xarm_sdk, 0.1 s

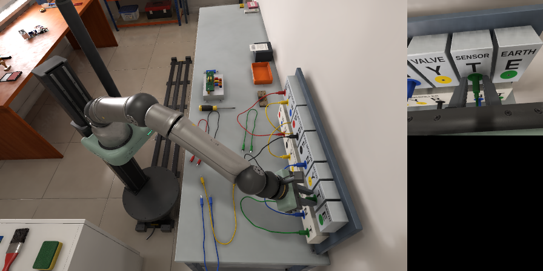R 884 70 1040, 70 42 -57, 51 -86 0, 25. Base. Camera 809 -284 1710, -39 48 -79, 84 53 -10
arm.set_servo_cartesian([883.5, 70.2, 1040.1, -179.6, -54.9, 30.1])
arm.set_gripper_position(192)
base.move(0.0, 0.0, 0.0)

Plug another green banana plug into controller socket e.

arm.set_servo_cartesian([878.1, 67.5, 1044.1, -179.7, -55.0, 30.1])
